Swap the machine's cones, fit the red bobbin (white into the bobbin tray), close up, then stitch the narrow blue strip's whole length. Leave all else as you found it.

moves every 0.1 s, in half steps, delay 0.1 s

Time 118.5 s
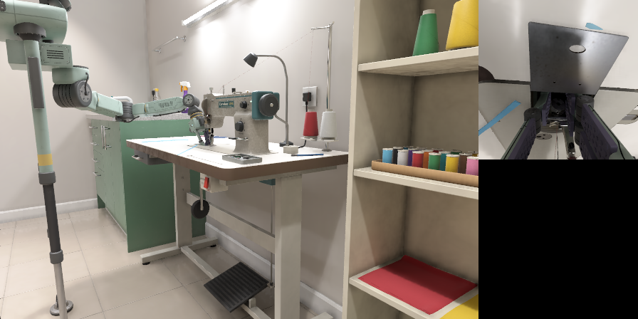C509 R461550634532590470575495566020e352506663

hold
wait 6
R501500502504498498500
R501500502506500499500
R500500504507502497500
R500500504507504497500
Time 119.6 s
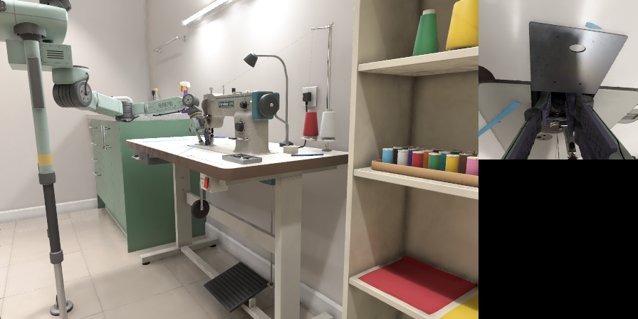C509 R461550634533590472575493566019e352506663

hold
hold
hold
R501502502500500500504
hold
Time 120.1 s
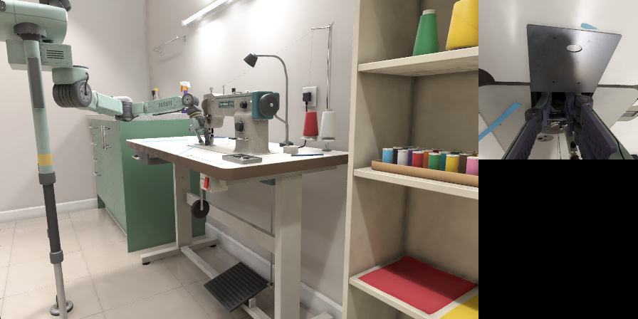C509 R461550634533591474576491564019e351505664

R503500501
hold
R500500500498498501500
R502502499494498501500
R502502499494498501500
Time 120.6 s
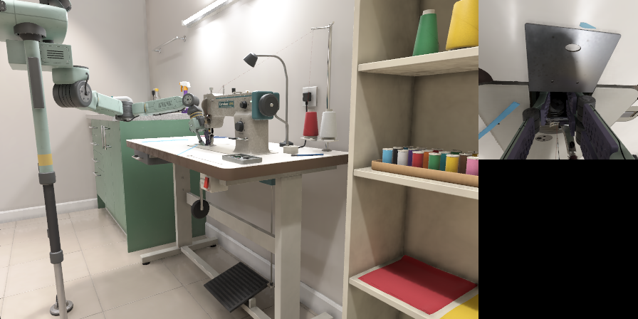C509 R461550634533590473576491565023e352505664

R502502499494498501500
hold
hold
hold
R500502500498500501494
R499502498
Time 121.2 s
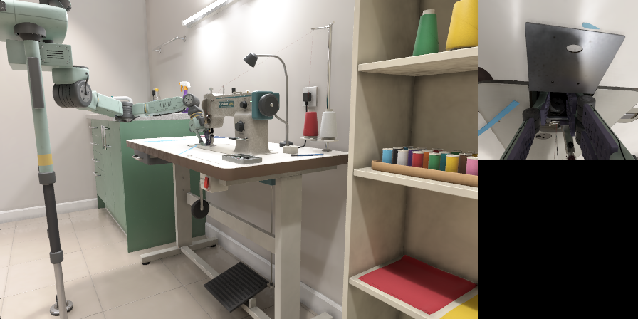C509 R461550634533590470575494566023e352506663

hold
hold
hold
hold
hold
